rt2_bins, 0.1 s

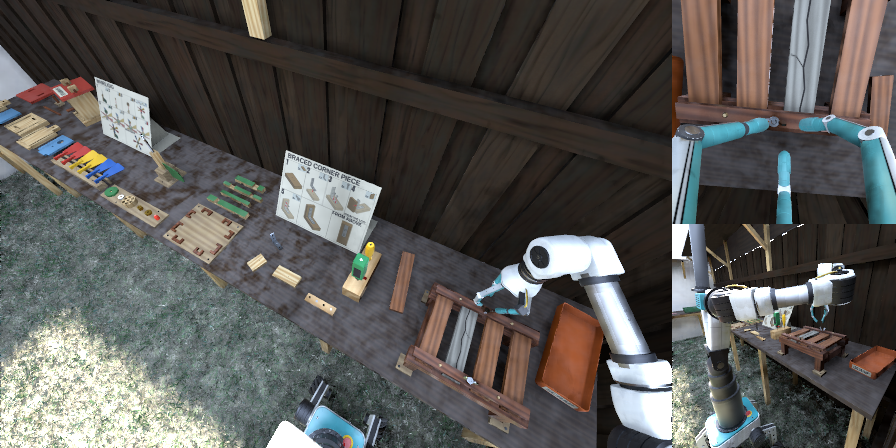R 611 -229 205, 0 0 -100, 41 91 0, 42, tips 0 -28 199, 23 14 199, -23 14 200. Base. Camera 159 28 988, 49 29 -82, 50 -87 -1

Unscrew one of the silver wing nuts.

0 128 127 128 128 128 125 194 128 128 128 128 128 128 128 128 128 128 128 128
